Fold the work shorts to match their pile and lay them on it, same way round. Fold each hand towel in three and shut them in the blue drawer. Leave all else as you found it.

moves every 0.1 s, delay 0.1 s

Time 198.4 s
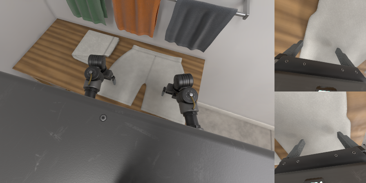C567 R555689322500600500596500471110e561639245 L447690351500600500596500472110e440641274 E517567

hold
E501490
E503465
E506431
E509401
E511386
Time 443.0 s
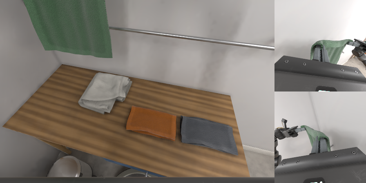C552 R470469352428502570570503572003e566504320 L419469365576502565565498424003e359520286 E500552

hold
hold
hold
hold
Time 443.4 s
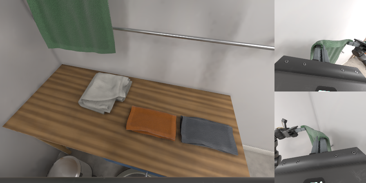C552 R470469352428502570570503572003e566504320 L419469365576502565565498424003e359520286 E500552

hold
hold
hold
hold
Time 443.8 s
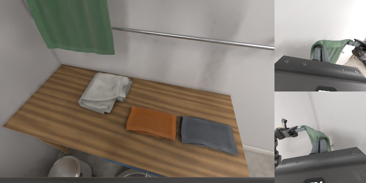C552 R470469352428502570570503572003e566504320 L419469365576502565565498424003e359520286 E500552

hold
hold
hold
hold
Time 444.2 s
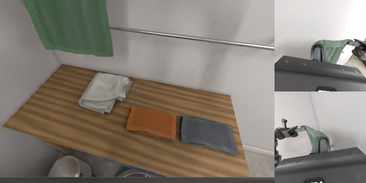C552 R470469352428502570570503572003e566504320 L419469365576502565565498424003e359520286 E500552

hold
hold
hold
hold
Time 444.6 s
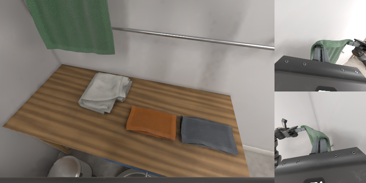C552 R470469352428502570570503572003e566504320 L419469365576502565565498424003e359520286 E500552

hold
hold
hold
hold
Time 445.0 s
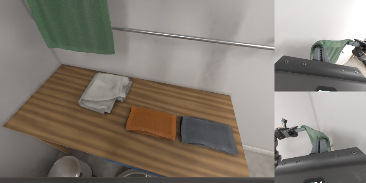C552 R470469352428502570570503572003e566504320 L419469365576502565565498424003e359520286 E500552

hold
hold
hold
hold
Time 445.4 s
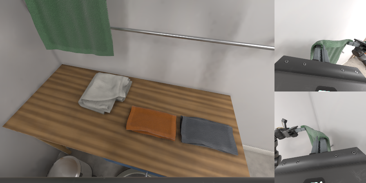C552 R470469352428502570570503572003e566504320 L419469365576502565565498424003e359520286 E500552

hold
hold
hold
hold
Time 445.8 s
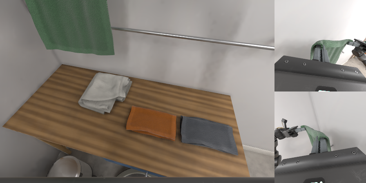C552 R470469352428502570570503572003e566504320 L419469365576502565565498424003e359520286 E500552

hold
hold
hold
hold
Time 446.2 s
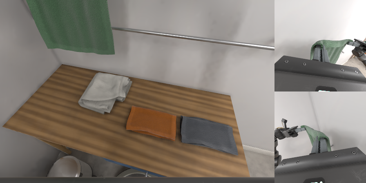C552 R470469352428502570570503572003e566504320 L419469365576502565565498424003e359520286 E500552

hold
hold
hold
hold
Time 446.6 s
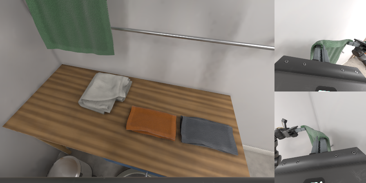C552 R470469352428502570570503572003e566504320 L419469365576502565565498424003e359520286 E500552

hold
hold
R506504501499499500500e510499499 L506504499499500500500
R513510501498499500500e520499499 L513510498498500500500
R523516502497499500500e527505501 L522517497497499500500
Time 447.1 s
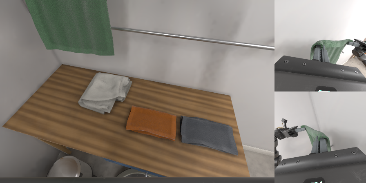C552 R472470353428503569569503572003e570504319 L420470365576503564565497424003e360521287 E500552

R530521502496499500500e533509501 L529521496496499500500
R533524503495499500500e537510499 L532523496496500500500
R532524503495499500500e536512499 L531523496495500500500
R531524503495499500500 L530524496495500500500
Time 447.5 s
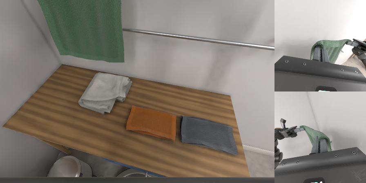C552 R483478353427506568569507572003e584508320 L431478363576506565565493424003e359525288 E500552

R530524503495499500500 L529524495495499500500
R530524503496499500500e532519499 L530524495496499500500
R531524502496499500500e537514493 L531524495496499500500
R532523502495499500500e537513491 L531524495495500500500
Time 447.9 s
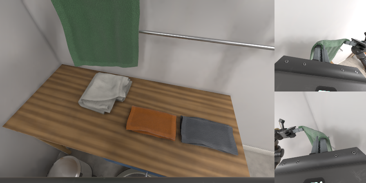C552 R495488355427510567568511572003e597515319 L443488362575510565566489426003e360528291 E500552

R533524502495499500500 L531524495495500500500
R531524502495499500500 L530523495495500500500
R530524503495499500500 L530524496495500500500
R530524504495499500500 L529524496495499500500
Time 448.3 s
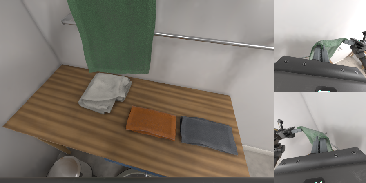C552 R507498356426514566567516572003e610523316 L455498360575514564566484427003e363530296 E500552

R531523503496499500500 L530524495496499500500
R532524502496500500500 L530524495496500501500
R530522501496499500500 L530523495495500501500
R525519502496499500500 L524519496e511497510
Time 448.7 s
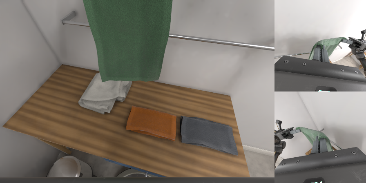C552 R520508357426518564567520572003e621533311 L467508358575519564567480428003e368530302 E500552

R518514502497499500500 L517514497497499500500
R509507501498500500500 L508507498
L502502499499500499500
hold
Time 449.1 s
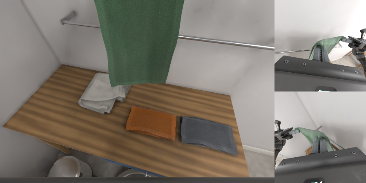C552 R526512357425521563566523571003e625536309 L474512357574521564567478429003e370530304 E500552

hold
R500500500
B500500503
B500500515
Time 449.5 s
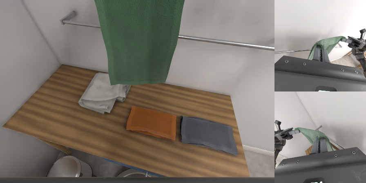C552 R526512357425521563566523571003e625536309 L474512357574521564567477429003e371530304 E500552

B500500533
R496500500 L496500499 B500500552
B500500561
L494500499 B500500565
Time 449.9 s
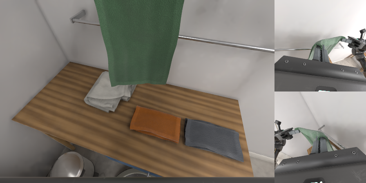C552 R526513357425520563566523571003e622536312 L473512357574521564567477429002e367530301 E500552

R498499499 B500500557
B500500545
L505499499500499501500 B500500526
R505500499 L505499500 B496500508
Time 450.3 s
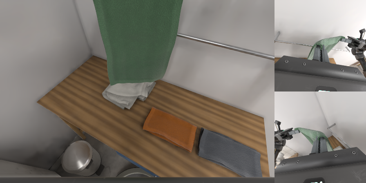C552 R526512357425521563566523571003e625536310 L473512357575520563567477429002e370530303 E500552

L505500501 B488500499
B475500499
B463500502
B451500504
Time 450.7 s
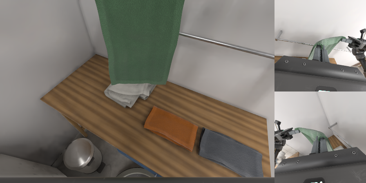C552 R526513357425521563566524571003e624536305 L474513357574522564567477430002e370529300 E500552

B442500504
B436499503
R501499498 B433499502
L501501502500500500500 B431499501
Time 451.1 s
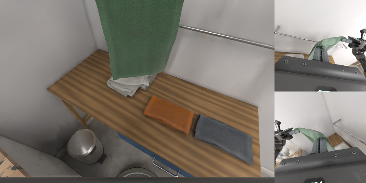C552 R526512357425521563566523571003e625536306 L474512357574521564567477430002e371529301 E500552

L501500500 B434500499
B441500500
B448500500
B458499501
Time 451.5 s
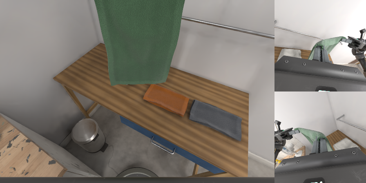C552 R526512357425520563566523571003e625536308 L474512357574520564567477429002e370530303 E500552

B469500500
B483500499
B495500495
B500500485
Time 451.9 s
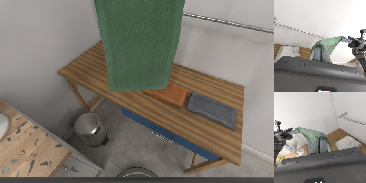C552 R526512357425520563566523571003e625536310 L474512357574520564567477429002e371530306 E500552

B501500469
R502500500 B501500454
R505499496 L504498497 B500500442
L505498497 B500500433
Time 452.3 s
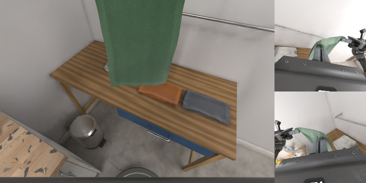C552 R526512357425521563566523571003e628536305 L474513357574521564567477429002e373530306 E500552

B500500425
R501499500500501500500 L501500500500501500500 B500500423
B500500424
B500500429
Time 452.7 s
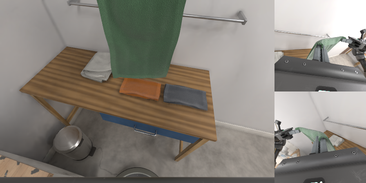C552 R527512357425521563566523571003e627536305 L474513357574521564567477429002e373530307 E500552

B500500435
B500500446
R499500499 B500500459
L498500500 B500500474
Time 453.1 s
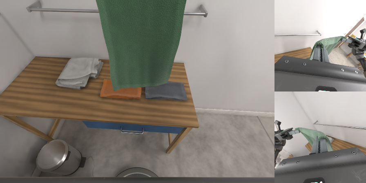C552 R527512357425520563566523571003e626536307 L474512357574521563567477429002e371530306 E500552

R496500501 L496500500
R495500501 L495500499
hold
hold
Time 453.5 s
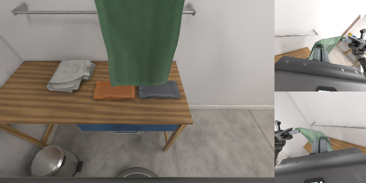C552 R526512357425521563567523571003e625536309 L474512357574521563567477429002e370530304 E500552

hold
hold
hold
hold
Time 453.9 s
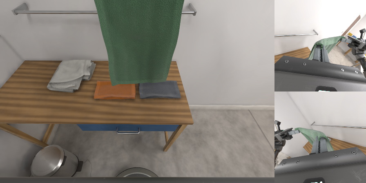C552 R526513357425521563567523571003e624536309 L474512357574521563567477429002e370530304 E500552

hold
hold
hold
hold
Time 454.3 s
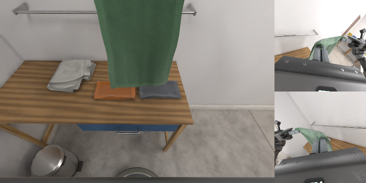C552 R526512357425521563567523571003e625536309 L474512357574521563567477429002e371530304 E500552

hold
hold
hold
hold
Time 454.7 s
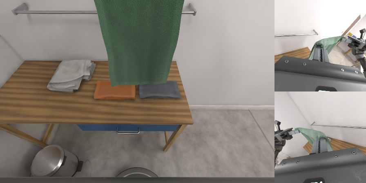C552 R526512357425521563567523571003e625536309 L474512357574521563567477429002e370530304 E500552

hold
hold
hold
hold
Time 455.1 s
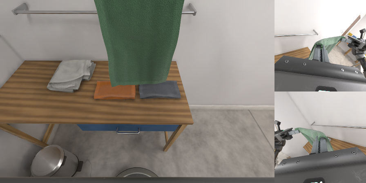C552 R526512357425521563567523571003e625536309 L474512357574521563567477429002e370530304 E500552

hold
hold
hold
hold
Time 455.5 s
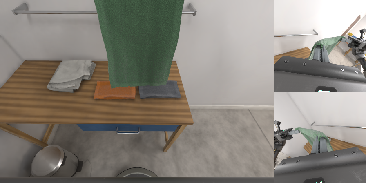C552 R526512357425521563567523571003e625536309 L474512357574521563567477429002e370530304 E500552

hold
hold
hold
hold
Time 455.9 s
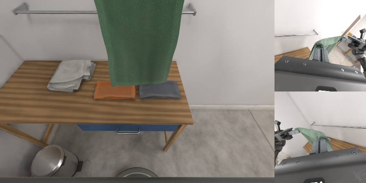C552 R526512357425521563567523571003e625536309 L474512357574521563567477429002e370530304 E500552

hold
hold
hold
hold
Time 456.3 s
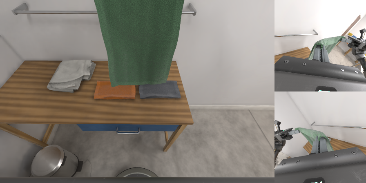C552 R526512357425521563567523571003e625536309 L474512357574521563567477429002e370530304 E500552

hold
hold
hold
hold
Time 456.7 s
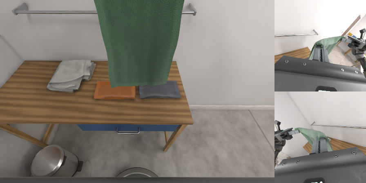C552 R526512357425521563567523571003e625536309 L474512357574521563567477429002e370530304 E500552

hold
hold
hold
hold
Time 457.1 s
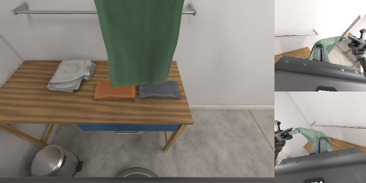C552 R526512357425521563567523571003e625536309 L474512357574521563567477429002e370530304 E500552

R499505503499500500500 L499505503499500500500
R498511506498500500500 L498511506498500500500
R496519510496501500500 L496519511496500500500
R495524513495501500500 L495524515495501500500
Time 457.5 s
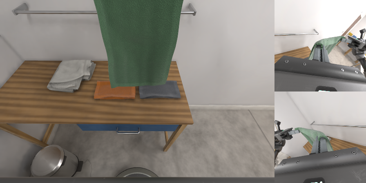C552 R525516360425522563567525570003e624539310 L473516359574523563567475430002e370532305 E500552

R495527515495501500500 L495527516495501500500
R496527516495501500500 L496527516495501499500
R497526515495501500500 L497527515495500500500
R498526514494500500500 L498526515495500500500
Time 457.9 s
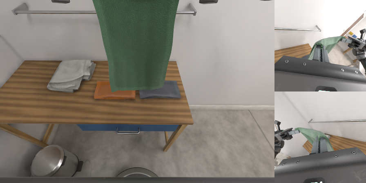C552 R524527366426527562567530568003e623545312 L471527366575527561566470431002e369539305 E500552

R498526514495500500500 L498526515495500500500
R499527515495500500500 L498528515494500500500
R499528516495501500500 L499528516494500500500
R500527516494501500500 L499527515495500499500
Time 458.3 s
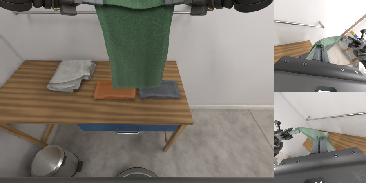C552 R523538372426531560567535565003e621551313 L470538372575532559567465434002e370545307 E500552

R500527515494500500500 L500527515495500499500e503512503
R500527515494500500500 L499527515495500500500e503511503
R500527515495500500500 L500526515495500500500e504510504
R501526514495501500500 L500526514495500500500
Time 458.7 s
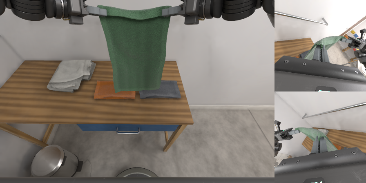C552 R523548378426536557567540562003e619557315 L470548378575535556566461436002e372550308 E500552

R501521512496501500500 L501522512495500500500
R501516509497500500500 L501516508496500500500
R501508505 L501508504
L500503501
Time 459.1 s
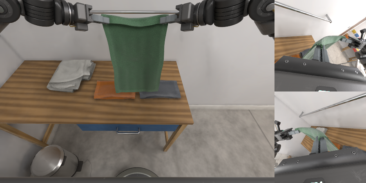C552 R523556382426538555567542561003e618560315 L471556382575538554566457439002e373553309 E500552

R500500499
hold
hold
R500501499 L500500499
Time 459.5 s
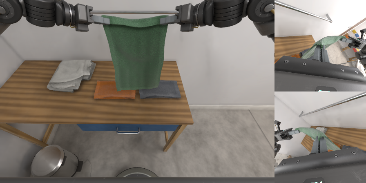C552 R523556382426538555567542561003e618560315 L470556382575538554566457439002e373553310 E500552

R500504495 L500503496
R500508490 L500508491
R500514484 L500514484
R501518480 L500518479
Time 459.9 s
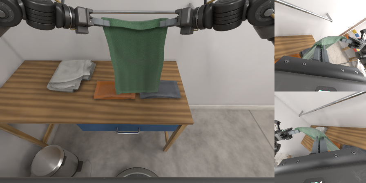C552 R523559379426538556568542561003e620563313 L470559379575538554567457439002e371555308 E500552

R500521478499500501500e512513488 L499521478
R500521478 L499522478
R500521478 L500521478
R501522478 L500521478
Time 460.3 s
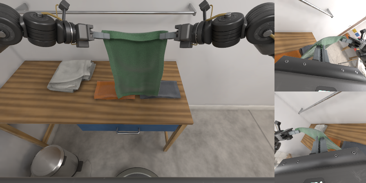C552 R523568370426538555567543560003e625569309 L470568370575538555567457439002e367561303 E500552

R501522478 L500521478
R500521478 L499522478
R500522477 L499522477
R500521477 L499521477
